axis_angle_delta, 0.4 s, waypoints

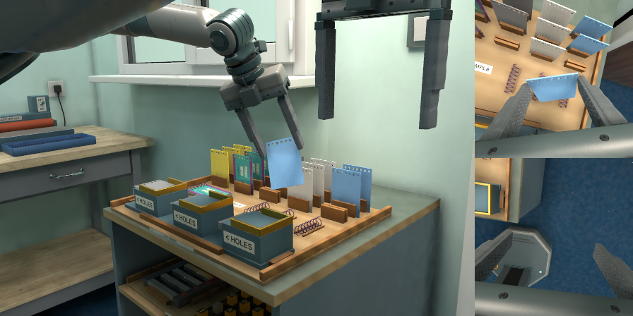R 529 -234 289, 0 0 -100, 0 -100 0, 128. L 702 69 181, 44 -9 -89, 38 -88 27, 74. Base. Camera 42 -500 360, 67 71 -23, 72 -69 -3

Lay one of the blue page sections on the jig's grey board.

right position: 0.0 0.1 0.0; rotation: -0.99 -0.07 -0.07 0.1
left position: -6.0 12.5 -0.4; rotation: -0.56 0.59 0.58 38.2; gripper: 7.1
base: 0.0 0.0 0.0
